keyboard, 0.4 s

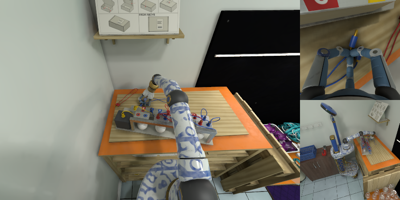R -55 720 661, -42 91 -6, -58 -21 79, 1, tips 0 -8 134, 7 5 134, -8 4 133. Base. Head -3 46. Camera 1597, 0 72 70, 100 0 0

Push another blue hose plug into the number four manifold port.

> r27 s1 x1 thumb 0 -3 4 index 5 3 5 middle -6 2 4
